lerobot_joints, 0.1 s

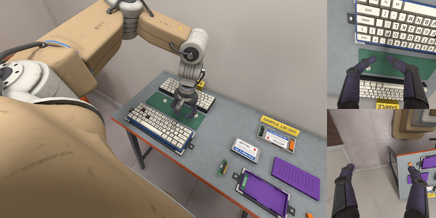R joints -24 132 19 116 -62 28 49, 327 -426 220, 0 0 -100, 0 100 0, 126, tips 0 -74 146, 0 74 147. L joints 99 37 -115 100 -70 4 86, 390 289 65, -1 0 -100, -41 91 1, 23, tips 0 20 146, 0 -20 147. Torso joints 553. Base. Head 48 50. Camera 70 57 568, 43 48 -77, 74 -67 0
{"right_j1.pos": -24.2, "right_j2.pos": 131.9, "right_j3.pos": 19.3, "right_j4.pos": 115.6, "right_j5.pos": -61.7, "right_j6.pos": 28.1, "right_j7.pos": 49.3, "right_grip.pos": 100, "right_thumb_x.pos": 0.0, "right_thumb_y.pos": -74.4, "right_thumb_z.pos": 146.1, "right_index_x.pos": 0.0, "right_index_y.pos": 73.6, "right_index_z.pos": 146.7, "left_j1.pos": 98.9, "left_j2.pos": 37.1, "left_j3.pos": -114.8, "left_j4.pos": 99.7, "left_j5.pos": -69.7, "left_j6.pos": 3.7, "left_j7.pos": 86.0, "left_grip.pos": 18, "left_thumb_x.pos": 0.0, "left_thumb_y.pos": 20.1, "left_thumb_z.pos": 146.1, "left_index_x.pos": 0.0, "left_index_y.pos": -19.7, "left_index_z.pos": 146.6, "t1.pos": 553.2, "forward.pos": 0.0, "left.pos": 0.0, "turn_left.pos": 0.0, "pan.pos": 48.0, "tilt.pos": 50.1}

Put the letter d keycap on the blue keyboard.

{"right_j1.pos": -24.2, "right_j2.pos": 131.8, "right_j3.pos": 19.3, "right_j4.pos": 115.7, "right_j5.pos": -61.7, "right_j6.pos": 28.0, "right_j7.pos": 49.3, "right_grip.pos": 100, "right_thumb_x.pos": 0.0, "right_thumb_y.pos": -74.4, "right_thumb_z.pos": 146.1, "right_index_x.pos": 0.0, "right_index_y.pos": 73.6, "right_index_z.pos": 146.8, "left_j1.pos": 96.2, "left_j2.pos": 28.2, "left_j3.pos": -115.2, "left_j4.pos": 81.5, "left_j5.pos": -68.3, "left_j6.pos": 8.0, "left_j7.pos": 84.1, "left_grip.pos": 19, "left_thumb_x.pos": 0.0, "left_thumb_y.pos": 20.3, "left_thumb_z.pos": 146.1, "left_index_x.pos": 0.0, "left_index_y.pos": -20.5, "left_index_z.pos": 146.9, "t1.pos": 553.8, "forward.pos": 0.0, "left.pos": 0.0, "turn_left.pos": 0.0, "pan.pos": 47.8, "tilt.pos": 50.0}
